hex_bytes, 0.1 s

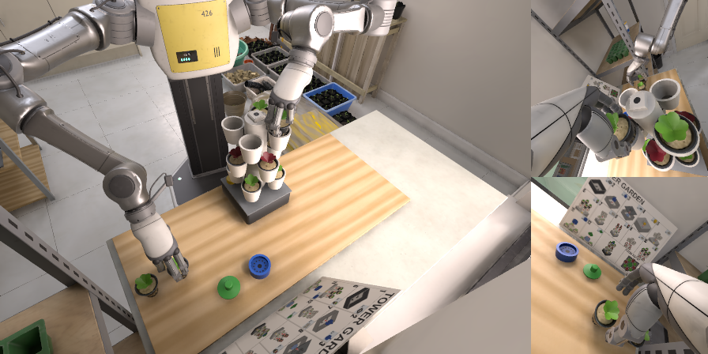R -213 683 303, 0 100 0, 57 0 -82, 74, tips 11 6 134, 26 96 136, 7 96 136, -11 44 71. L 51 456 565, 0 100 0, 43 0 90, 39, tips 14 -22 134, 26 -76 135, 7 -77 136, -11 -47 60. Camera 795, 2 76 65, 100 -3 0

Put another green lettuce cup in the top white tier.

80080080080080080048C8008008008008008008008008008008008007FA7E4800800800800C54800800800800800800800800800800800800
